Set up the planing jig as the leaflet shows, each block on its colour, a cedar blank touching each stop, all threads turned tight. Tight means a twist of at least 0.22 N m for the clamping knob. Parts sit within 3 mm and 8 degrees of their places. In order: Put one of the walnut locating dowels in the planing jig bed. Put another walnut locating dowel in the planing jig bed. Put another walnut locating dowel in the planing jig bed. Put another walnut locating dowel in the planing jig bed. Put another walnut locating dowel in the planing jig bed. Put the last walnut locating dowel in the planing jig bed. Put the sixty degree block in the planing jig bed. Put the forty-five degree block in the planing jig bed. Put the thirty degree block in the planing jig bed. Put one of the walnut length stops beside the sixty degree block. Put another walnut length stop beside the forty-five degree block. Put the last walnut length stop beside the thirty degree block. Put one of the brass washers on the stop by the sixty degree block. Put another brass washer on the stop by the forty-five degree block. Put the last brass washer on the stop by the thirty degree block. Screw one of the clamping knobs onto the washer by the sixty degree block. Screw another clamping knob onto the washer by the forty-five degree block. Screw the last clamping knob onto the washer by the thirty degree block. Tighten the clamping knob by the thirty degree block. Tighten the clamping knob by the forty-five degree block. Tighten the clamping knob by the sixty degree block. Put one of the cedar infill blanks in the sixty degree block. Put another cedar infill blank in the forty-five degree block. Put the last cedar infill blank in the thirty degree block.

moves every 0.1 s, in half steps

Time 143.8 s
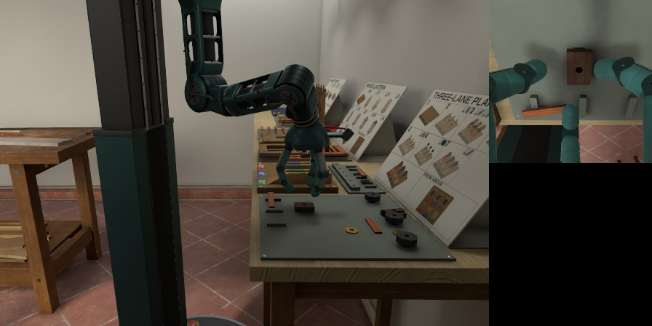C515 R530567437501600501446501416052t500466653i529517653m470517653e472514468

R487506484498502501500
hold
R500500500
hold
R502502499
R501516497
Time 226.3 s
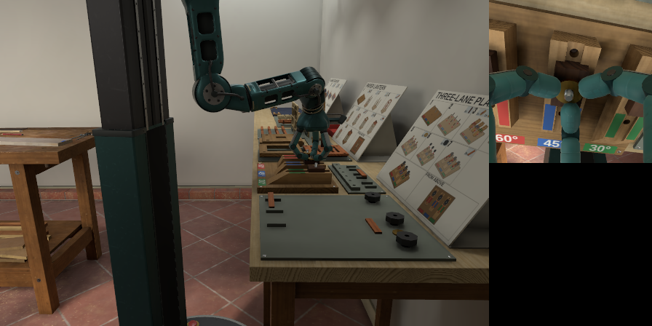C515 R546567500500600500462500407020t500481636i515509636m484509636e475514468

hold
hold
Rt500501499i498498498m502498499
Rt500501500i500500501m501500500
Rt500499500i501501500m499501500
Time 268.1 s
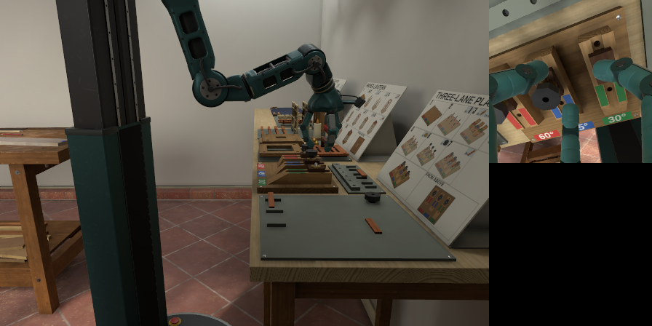C515 R552552489500600500420500440049t500468653i528516653m471516653e475511473

R526500495 B486500498
R523498497 B487500498
R521500497 B489500499
R519500498 B490500499
R517500499 B491500499
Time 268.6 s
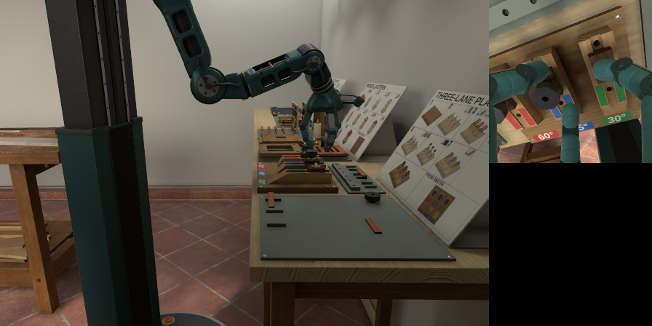C515 R552552489500600500421500439049t500468653i528516653m471516653e474510475

R513502499 B493500499
R511500500500498500500 B495500500
hold
R503500501 B499500500
hold
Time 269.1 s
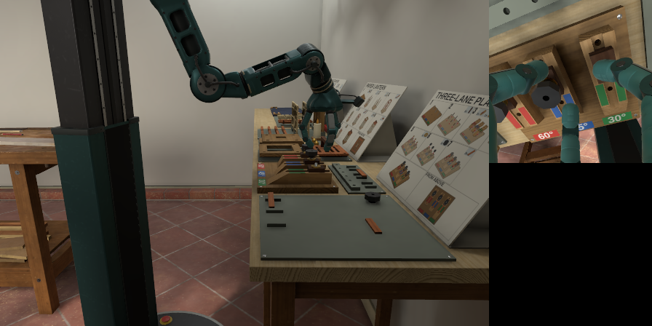C515 R552552489500600500421500439049t500468653i528516653m471516653e473509475

hold
hold
hold
R506504489500502500500t500499500
R514510474500506500500
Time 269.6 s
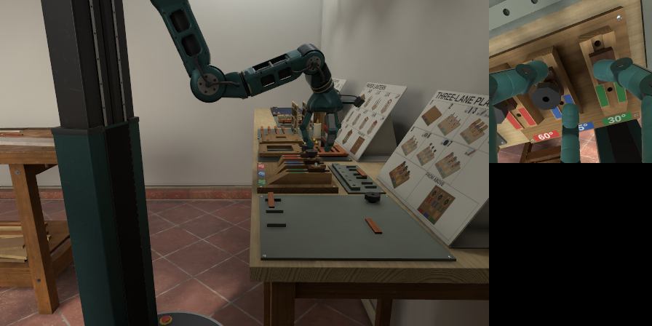C515 R552553489500600500421500439049t500468653i528516653m471516653e474509475

R525516453500512500500
R534522439500514500500
R539526427500518500500
R544530418500520500500
R544530414499520498500
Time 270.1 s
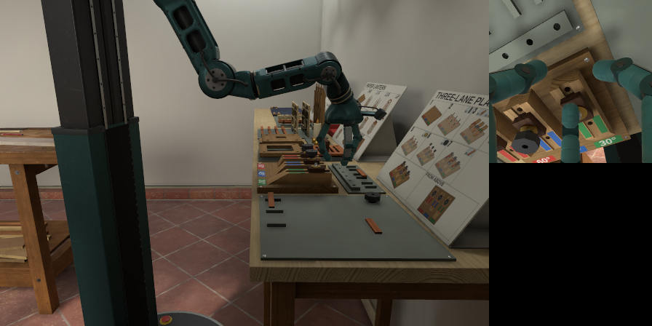C515 R562559471499600500412500452050t500467653i528516653m471516653e481506470

R544530414499520498500
R542530419500520500500
R539526427499518498500
R532520444499514498500
R520512462499510498500
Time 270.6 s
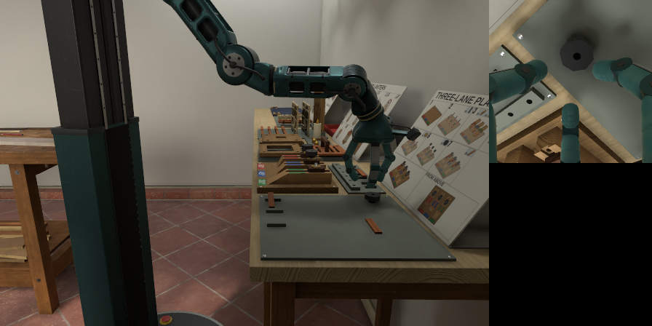C515 R573567451499600501405500467050t500467653i528516653m471516653e494497461

R510506482
R502502495
hold
hold
R500514500
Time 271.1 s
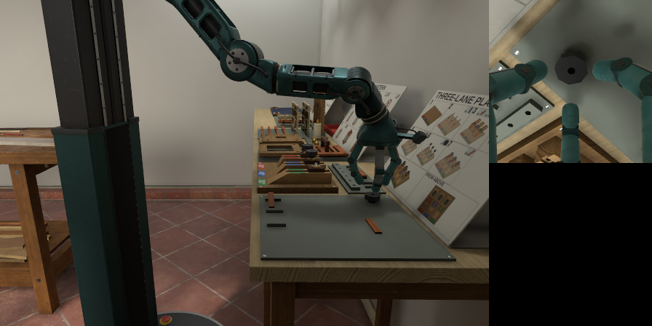C515 R574568448500600500405500469050t500467653i528516653m471516653e495496460

R501528497
R501534497
R502532499
R500526500
R500516500
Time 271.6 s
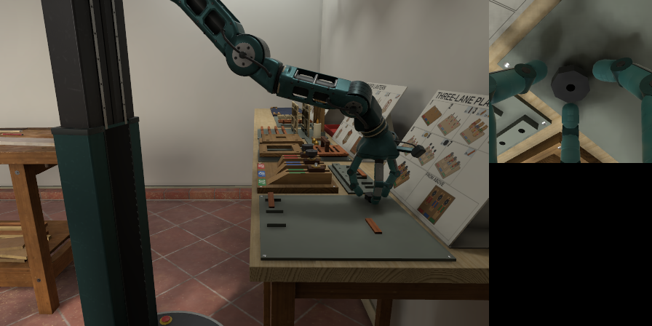C515 R575576448500600500405500469050t500467653i528516653m471516653e499493459

R498508501
hold
hold
hold
Rt500505500i495497500m505497500
hold
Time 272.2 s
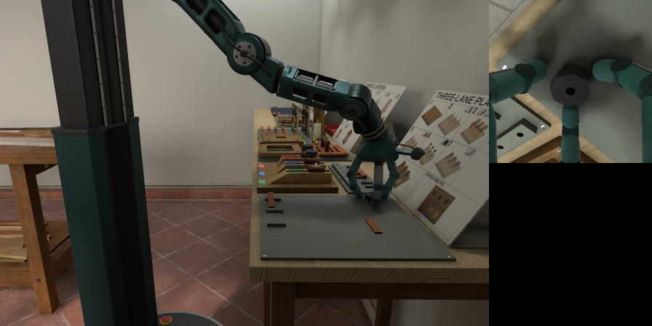C515 R574577448500600500405500469048t500468653i528516653m472516653e499492459

Rt500505500i495497500m505497500
Rt500505500i494497500m506497500
Rt500505500i495497500m505497500
Rt500505500i494497500m506497500
Rt500502499i497498498m503498498
